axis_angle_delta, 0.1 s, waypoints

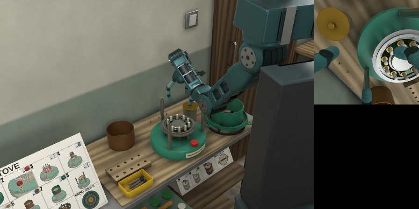R 575 66 210, 0 1 -100, -77 64 0, 96, tips 0 -57 152, 49 28 152, -48 28 153. Base. Camera -667 501 1008, 82 -20 -54, -26 -97 -3

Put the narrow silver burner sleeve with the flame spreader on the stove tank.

position: 5.5 -4.8 -4.4; rotation: -0.01 -0.01 1.00 20.7; gripper: 10.1; thumb: 0.0 -0.2 0.0; index: 0.3 0.2 0.0; middle: -0.3 0.2 0.0
base: 0.0 0.0 -0.1
